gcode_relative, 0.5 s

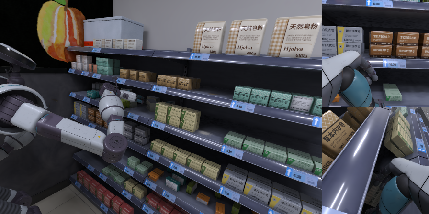R 776 -320 1230, 95 22 -24, 17 -96 -21, 62, tips 22 17 153, 30 99 155, 6 99 154. L 554 247 833, 47 -54 -70, -88 -24 -40, 51, tips 22 -22 153, 29 -93 154, 6 -94 154. Base. Camera -149 -1159 1501, 80 53 -26, 57 -81 10

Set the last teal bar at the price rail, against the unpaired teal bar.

T1 G91 G1 X55.2 Y-26.2 Z9.8 A-23.0 B-14.8 C-3.9 S62.4
T2 G91 G1 X0.0 Y0.0 Z0.0 A0.0 B0.0 C0.0 S51.4
